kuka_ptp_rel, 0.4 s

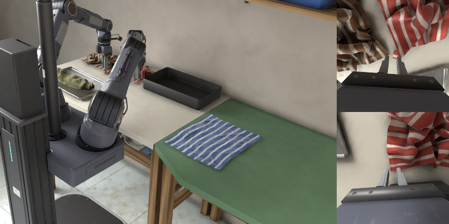R joints -31 79 9 33 -27 79 -53, 586 145 35, 4 1 -100, 100 8 4, 22. L joints 10 44 -7 67 -14 65 -34, 571 357 40, -1 -3 -100, -41 -91 4, 21. Torso joints 417. Base. Camera -837 -1174 919, 69 53 -49, 63 -77 7

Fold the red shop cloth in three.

R: PTP_REL {A1 0.30, A2 0.59, A3 -0.15, A4 0.75, A5 -0.09, A6 -1.35, A7 0.20}
L: PTP_REL {A1 0.52, A2 1.36, A3 -0.05, A4 0.76, A5 -0.06, A6 -2.21, A7 0.08}
